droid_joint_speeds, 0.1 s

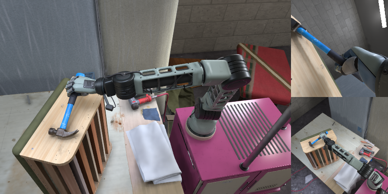R joints -76 22 -77 93 -56 12 62, 959 50 546, 62 -35 -70, 76 6 65, 0, tips 12 36 103, 18 45 104, 3 45 104, -10 48 102, -23 52 92. Camera 826 672 1167, -17 -67 -73, -98 19 5

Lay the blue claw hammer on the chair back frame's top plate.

[-0.07, 1.09, -1.16, 0.24, 0.45, -1.34, 0.41, 1.00, 0.000, 0.000, 0.000, 0.000, 0.000, 0.000, 0.000, 0.000, 0.000, 0.000, 0.000, 0.000, 0.000, 0.000, 0.000]
